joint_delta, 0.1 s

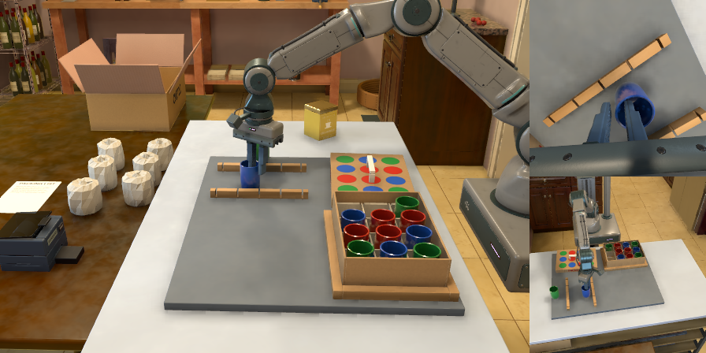R joints 17 45 16 76 -15 59 -58, 676 -85 80, 4 -2 -100, 86 -50 4, 17. Torso joints 572. Base. Camera 613 1116 632, 3 -90 -43, -100 -4 0

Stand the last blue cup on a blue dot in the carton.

R500500500500500500500497 B500500500
